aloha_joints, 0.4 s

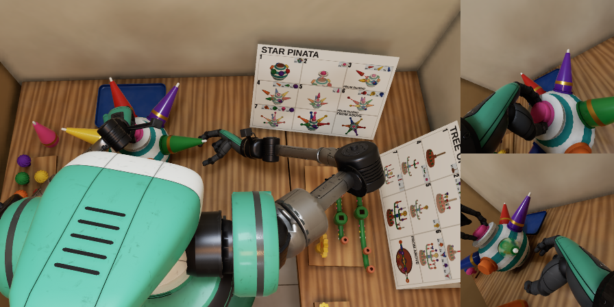R joints 75 56 -125 98 -153 -22 -61, 377 -83 107, -34 86 -39, 93 25 -25, 64, tips 15 7 124, 24 87 126, 6 87 125, -10 40 66, -22 39 60. L joints 25 34 -43 129 9 -101 63, 407 118 209, 0 0 -100, -97 -23 0, 40, tips 15 -18 124, 23 -73 125, 6 -72 125, -10 -43 56, -22 -41 51. Torso joints 346. Base. Camera -131 -160 1312, 38 0 -92, -2 -100 0
[0.430, 0.594, -0.757, 2.255, 0.150, -1.767, 1.103, 0.41, 0.015, -0.018, 0.124, 0.023, -0.073, 0.125, 0.006, -0.072, 0.125, -0.010, -0.043, 0.056, -0.022, -0.041, 0.051, 1.311, 0.969, -2.176, 1.707, -2.668, -0.378, -1.067, 0.67, 0.015, 0.007, 0.124, 0.024, 0.087, 0.126, 0.006, 0.087, 0.125, -0.010, 0.040, 0.066, -0.022, 0.039, 0.060, 0.346, 0.000, 0.000, 0.000]

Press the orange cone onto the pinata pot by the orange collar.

[0.423, 0.598, -0.762, 2.247, 0.149, -1.754, 1.101, 0.26, 0.017, -0.045, 0.117, 0.022, -0.059, 0.123, 0.006, -0.061, 0.122, -0.010, -0.043, 0.056, -0.021, -0.041, 0.051, 1.199, 1.099, -2.114, 1.958, -2.582, -0.225, -1.591, 0.67, 0.015, 0.007, 0.124, 0.024, 0.086, 0.125, 0.006, 0.086, 0.125, -0.010, 0.040, 0.066, -0.021, 0.039, 0.059, 0.346, 0.000, 0.000, 0.000]
